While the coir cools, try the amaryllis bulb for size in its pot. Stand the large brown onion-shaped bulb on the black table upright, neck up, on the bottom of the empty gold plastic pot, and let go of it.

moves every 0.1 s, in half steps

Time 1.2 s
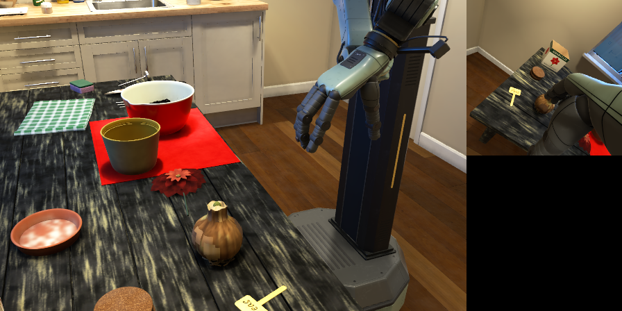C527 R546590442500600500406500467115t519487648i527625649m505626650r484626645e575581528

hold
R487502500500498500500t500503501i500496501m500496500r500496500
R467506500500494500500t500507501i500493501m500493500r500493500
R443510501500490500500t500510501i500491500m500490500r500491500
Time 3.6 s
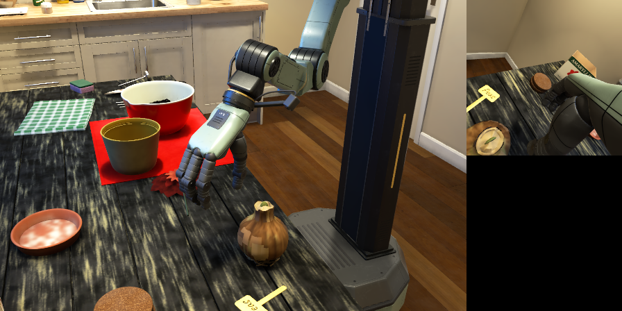C527 R490618441500600500430500429072t520510649i527602650m505602650r484603645e543585539

R555500498500496500500
R559498498500496500500
R547500502500496500500
R533500500
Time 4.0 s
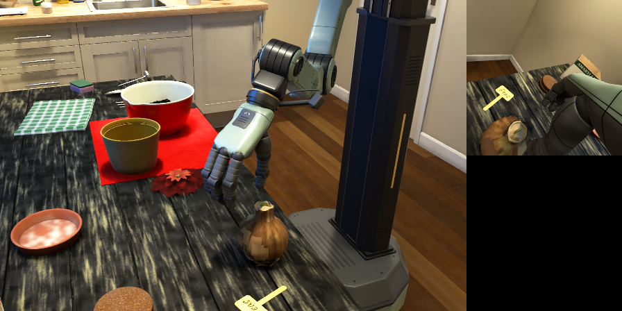C527 R500618441500600499432499427072t520510649i527602650m505602650r484603645e549590541

R516500501
R504498500
hold
hold
R518500500500496500500
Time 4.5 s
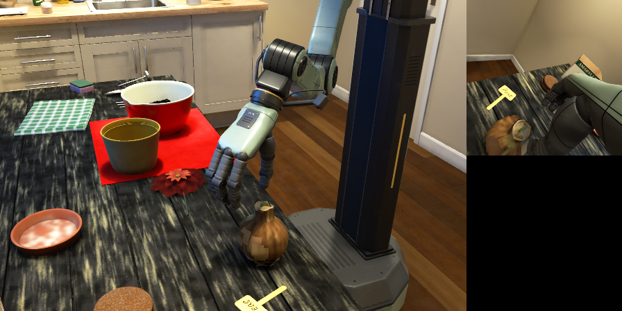C527 R502618441500600500432500427072t520510649i527602650m505602650r484603645e550590541

R535500499
R536500501500496500500
R527498500
R513500500502498499500
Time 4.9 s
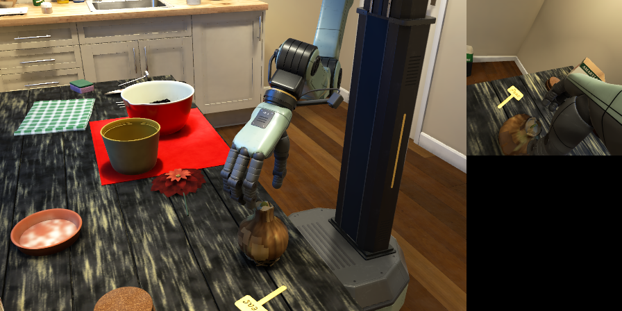C527 R510617441500600500434500425072t520510649i527602650m505602650r484603645e553592542

R504500500
hold
hold
R500514500t500503500i500496500m500496500r500497500
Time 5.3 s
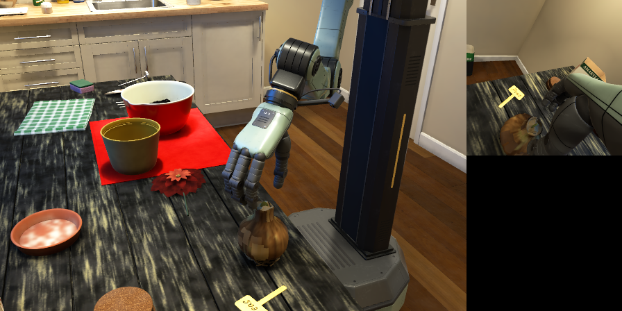C527 R510618441500600500434500425072t520511649i527602650m505602650r484603645e553592542

R498530501t500505500i500495500m500495500r500495500
R498544501i500495500m500495500r500495500
R500546500t500504500i500495500m500495500r500495500
R501538502t500504500i500495500m500495500r500495500
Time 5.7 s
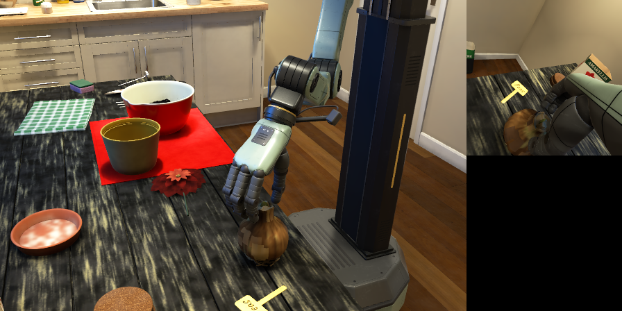C527 R510627441500600501434501425060t520516649i527595650m505595650r484596645e554594544

R501524502497500499500t500504500i500495500m500495500r500495500
R500510500t500504500i500495500m500495500r500495500
Rt500504500i500495500m500495500r500495500
R500500500t500504500i500495500m500495500r500495500
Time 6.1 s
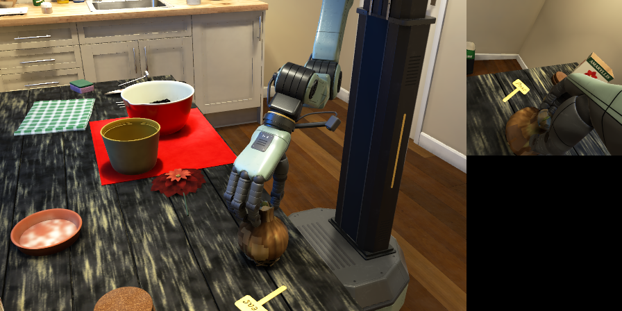C527 R510629441501600499434500425048t520521649i527589650m505588650r484589646e554595545

Rt499504500i500495500m500495500r500495500
Rt499504500i501500500m500495500r500495500
Rt499500500i500501500m500495500r500495500
Rt500507499i500495499m500498499r500495500
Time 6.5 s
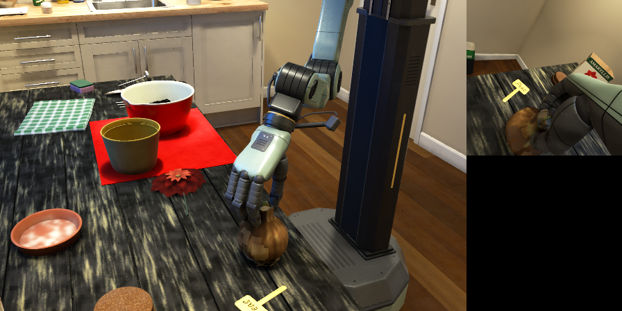C527 R510629441500600499434500425045t519523649i527589650m505585651r484583645e554595545

Rt502520496i499486498m500495498
Rt503533491i499480496m500491497
Rt503535490i500480495m500489497
Rt504536489i500478494m501488496r500499500
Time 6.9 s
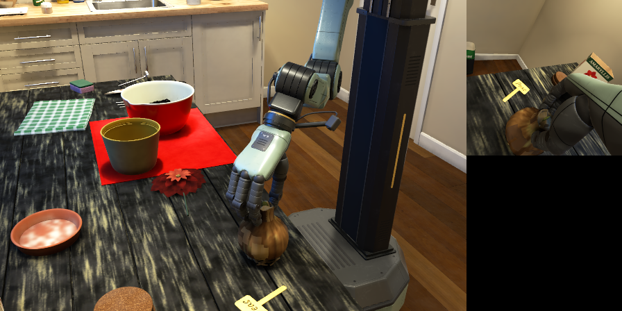C527 R510629441500600499434500425040t519526648i527586650m505584650r484580645e554595545

Rm501487496r500498500
hold
hold
R499490498500502500500
R499478498
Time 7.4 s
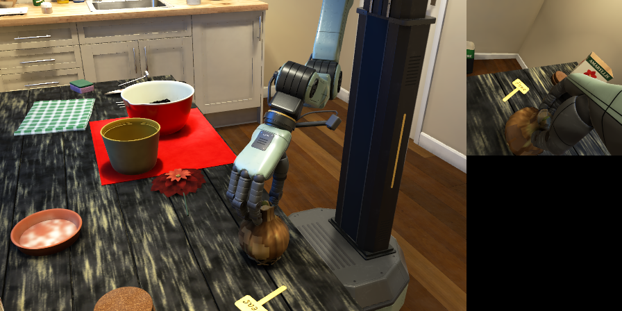C527 R510629441501600500434500425040t519526648i528586650m505584650r484579645e554595545

R499456498500504500500
R499436503500506500500
R493418508500506500500
R485408516500506500500
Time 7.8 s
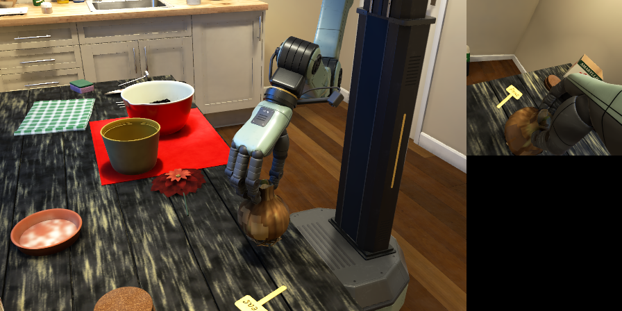C527 R509614442501600500431500428040t519526648i528586650m505584650r484579645e553592542

R475406527500508500500
R466412541500510500500
R454422553501510502500
R446436563503508501500
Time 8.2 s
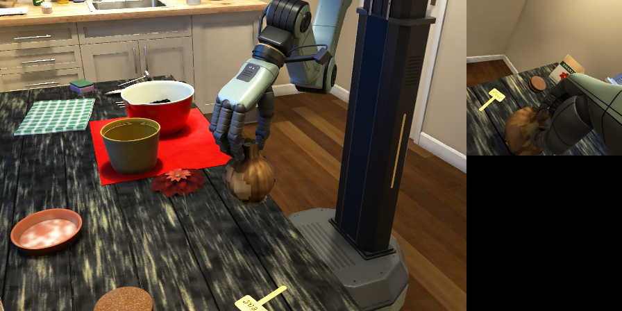C527 R501597452500600499426499433040t520526648i528586650m505584650r484579645e549589540

R439454571502508499500
R433466574500508500500
R432478577500508500500
R433488578502510499500
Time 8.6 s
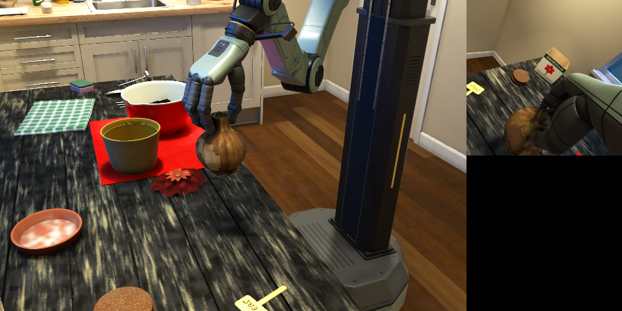C527 R486591468500600499422500438040t520526648i528586650m505584650r484579645e541590545

R434494580502510499500
R433494578500508500500
R432496579501508502500
R432498579503510501500
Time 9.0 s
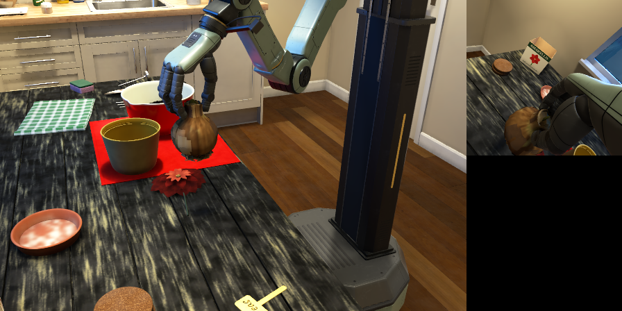C527 R471591486500600500418500443040t520526648i528586650m505584650r484579645e534592554

R433496578502510499500
R435496578500508500500
R433496578501508502500
R433496578501510502500
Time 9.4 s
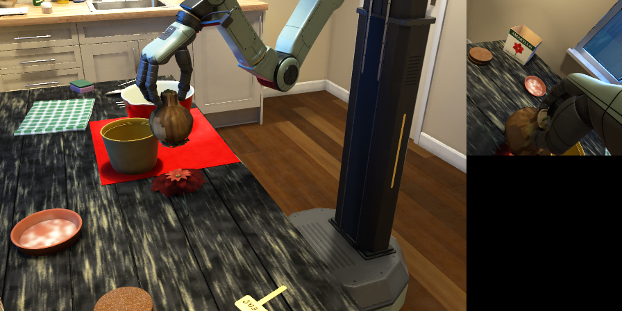C527 R456590503500600500414500449040t520526648i528586650m505584650r484579645e527593562

R435496578500510500500
R433496578500510500500
R433496578501508502500
R433496578501508502500
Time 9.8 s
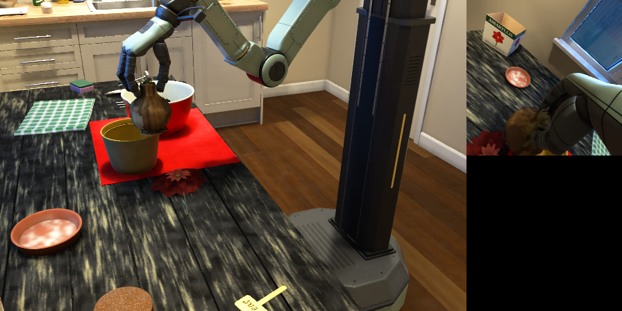C527 R441591521500600500411500455040t520526648i528586650m505584650r484579645e519593570

R435496578500510500500
R438498574500510500500
R446504563501508502500
R456508552501506502500
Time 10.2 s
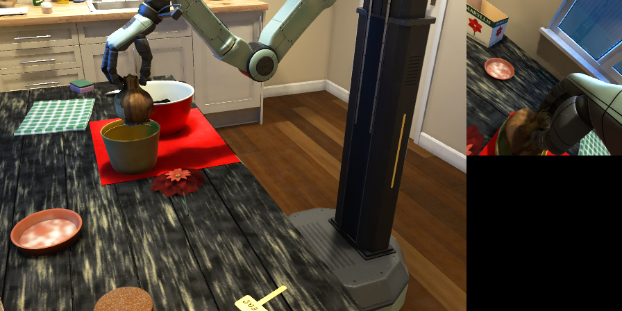C527 R428592536500600500408500461040t520526648i528586650m505584650r484579645e513591578

R471512536501504502500
R484514521500504500500
R494510510500502500500
hold
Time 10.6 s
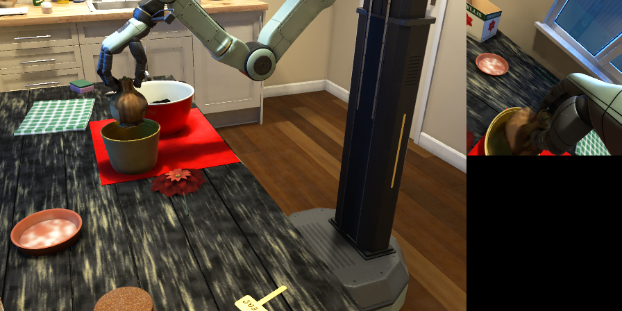C527 R424595540500600500407500463040t520526648i528586650m505584650r484579645e512591581

R502496499
hold
hold
hold
R500514500
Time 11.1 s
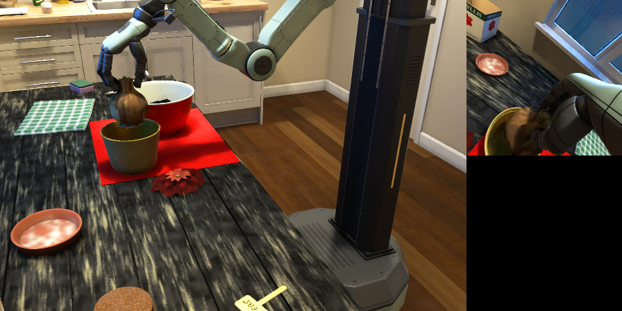C527 R424595540500600500407500463040t520526648i528586650m505584650r484579645e512591581

R500532500
R501548502
R498558501
R500572500
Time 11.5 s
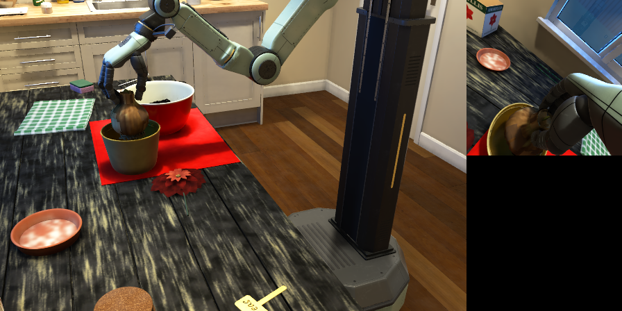C527 R424606540500600500407500463039t520526648i528586650m505584650r484579645e516595582

R500578500
R503572501
R503560501
R500546500
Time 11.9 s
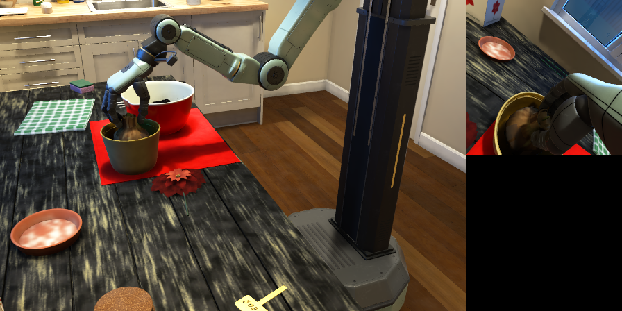C527 R424622540500600500407500463039t520526648i528586650m505584650r484579645e522600585

R500536500498498501500
R500520500
R503510501
hold
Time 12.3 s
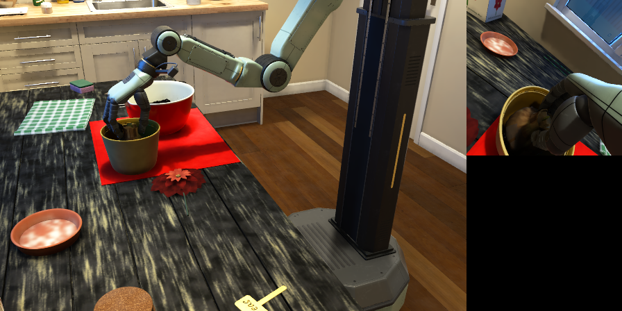C527 R424628540500600500408500462040t520526648i528586650m505584650r484579645e524602586

hold
hold
Rt503526494i499483496m500490497
Rt501509499i499494499m500497499
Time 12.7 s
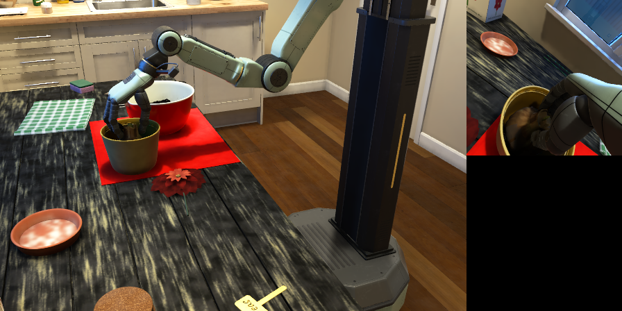C527 R424628540499600500408499462040t520526649i528586650m505584650r484579645e525602586

Rt499500500i500501500m500501500
R498498501t500500499r500501500
R498494501t500500499i500501500m500501500r500502500
R500490500m500501500r500502500
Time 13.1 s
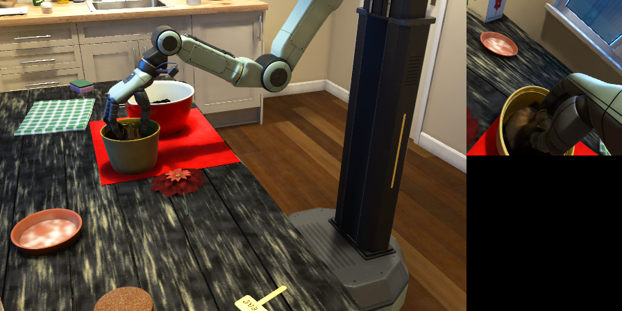C527 R424628540500600500407500462043t520524648i528588650m505585650r484579645e524602586

R500478500t500498500i500503500m500504500r500504500
R500466500t500494500i500506500m500507500r500508500
R500446500t500492501i500508500m500509500r500513500
R500426500t500491501i500509500m500510500r500514500
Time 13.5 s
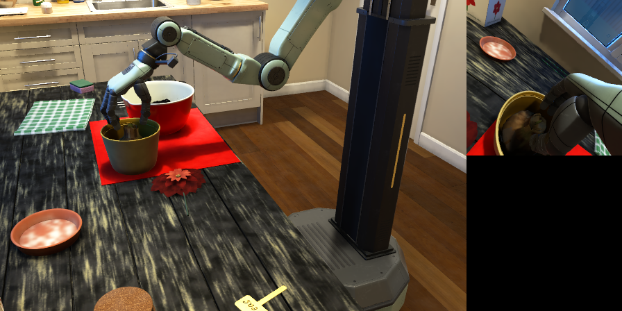C527 R424620540500600500407500462055t520519648i528594650m505592650r484589646e522600585

R500410500t500491500i500509499m500510499r500514500
R500408500i500505500
R500420500t500497500m500503500r500504500
R500440500
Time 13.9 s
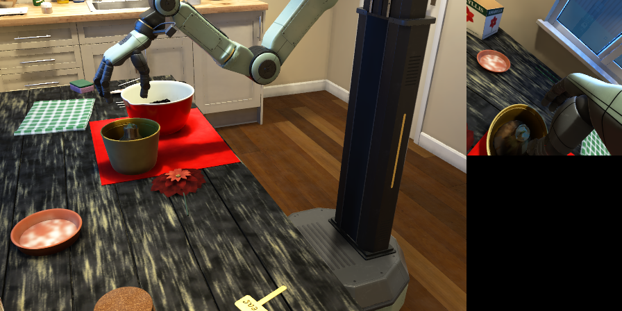C527 R424602540499600499407499462072t520511649i528602650m505602649r484602646e515594582

R500468500
hold
hold
hold
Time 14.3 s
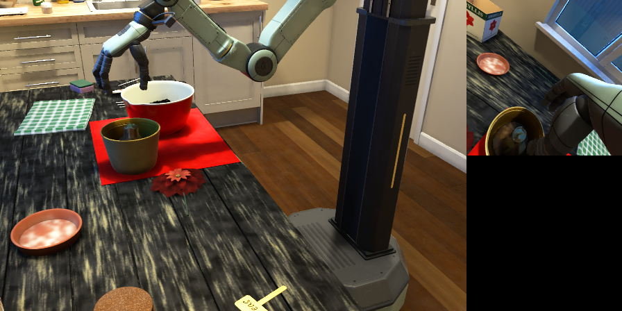C527 R424597540500600500407500462072t520510649i528602650m505602650r484602646e513592581

hold
hold
hold
hold
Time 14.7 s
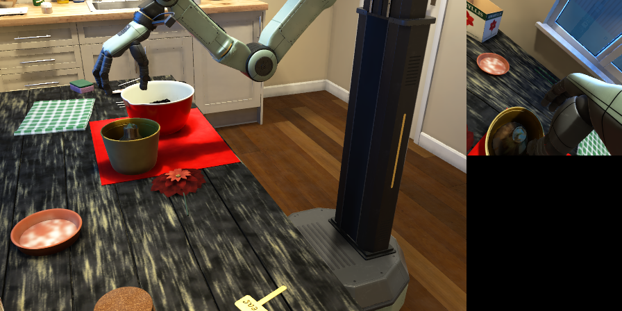C527 R424597540500600500407500462072t520510649i528602650m505602650r484602646e513592581

hold
hold
hold
hold
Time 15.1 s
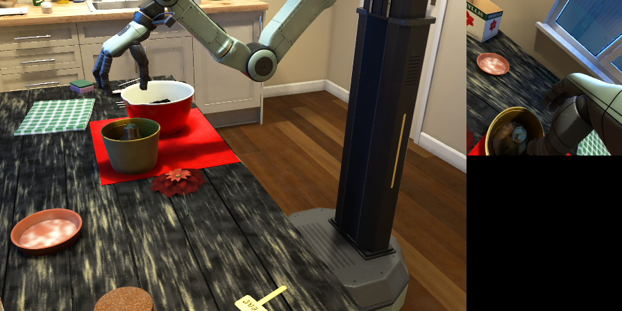C527 R424597540500600500407500462072t520510649i528602650m505602650r484602646e513592581

done
